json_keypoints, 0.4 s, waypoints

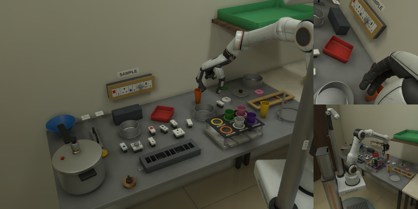R 597 317 145, -4 -1 -100, 47 88 -3, 56, tips 21 28 176, 34 105 177, 9 105 178, -14 57 94, -31 55 85. Base. Camera -692 509 842, 85 6 -52, 4 -100 -6
{"arm": {"points": [602.2, 317.8, 265.0, 579.4, 283.3, 146.2, 615.1, 350.4, 144.1], "thumb": [21.0, 27.8, 176.5], "index": [34.2, 105.2, 177.5], "middle": [9.0, 105.1, 177.8], "ring": [-13.7, 57.0, 93.9], "little": [-30.6, 55.1, 84.9]}, "base": [0.0, 0.0, 0.000]}

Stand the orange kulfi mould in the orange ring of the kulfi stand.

{"arm": {"points": [705.0, 367.6, 236.3, 679.9, 338.0, 116.5, 726.6, 398.2, 116.1], "thumb": [21.1, 28.2, 176.5], "middle": [8.9, 104.8, 177.8], "ring": [-13.7, 57.1, 93.5], "little": [-30.3, 55.6, 84.7]}, "base": [-0.1, 0.0, 0.000]}
